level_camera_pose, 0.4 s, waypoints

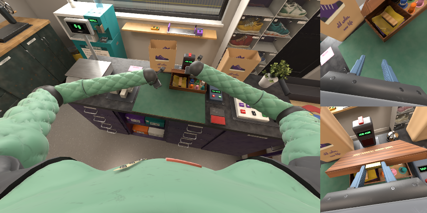R 235 612 675, 13 73 67, 98 0 -19, 44. L -15 654 613, 24 82 52, 48 37 -80, 48. Base. Head 0 58. Camera 1681, 0 85 52, 100 0 0
R559653419513573567598500481044 L496664403524582552548537420048 B500500500 E500500

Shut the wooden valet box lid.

R558660413514569571598500481041
